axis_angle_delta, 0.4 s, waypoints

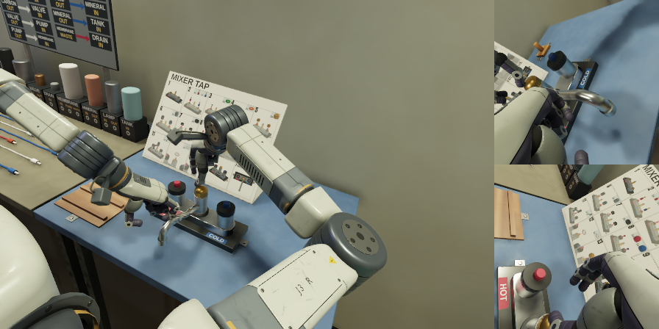R 566 22 135, -1 0 -100, 64 77 0, 45, tips 32 17 120, 24 78 125, 6 77 125, -10 40 66, -21 39 60. L 407 49 78, 1 0 -100, -76 65 -1, 27, tips 16 -18 107, 16 -76 108, 6 -44 74, -10 -41 66, -22 -39 59. Base. Camera 38 -308 576, 79 31 -53, 43 -90 12

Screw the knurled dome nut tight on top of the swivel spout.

right position: -2.9 -1.9 -1.4; rotation: 0.14 -0.99 0.10 0.5; gripper: 3.9; thumb: -1.8 0.4 0.5; index: 0.0 -0.5 0.0; middle: 0.1 -0.4 0.0; ring: 0.0 0.0 0.0; little: 0.0 0.0 0.0
left position: 0.2 -0.2 0.0; rotation: 0.58 0.81 -0.03 0.2; gripper: 2.6; thumb: 0.0 0.1 0.0; index: 0.0 0.0 0.0; middle: 0.0 0.0 0.0; ring: 0.0 0.0 0.0; little: 0.1 -0.1 0.0
base: 0.0 0.0 0.0
